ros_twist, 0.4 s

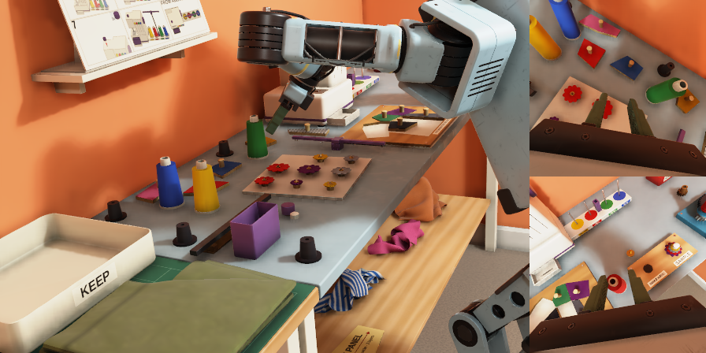R 559 -327 178, 65 0 -76, 0 -100 0, 36. L 496 357 117, 41 44 -80, 73 -68 0, 36. Base. Camera -744 1214 551, 78 -52 -35, -58 -81 -10

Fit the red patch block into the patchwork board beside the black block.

right_twist: {linear: {x: 0.000, y: 0.000, z: 0.000}, angular: {x: 0.00, y: 0.00, z: 0.00}}
right_gripper: {position: 0.036}
left_twist: {linear: {x: 0.016, y: 0.093, z: -0.008}, angular: {x: 0.00, y: 0.00, z: 0.39}}
left_gripper: {position: 0.036}
cmd_vel: {linear: {x: 0.000, y: 0.000}, angular: {z: 0.000}}
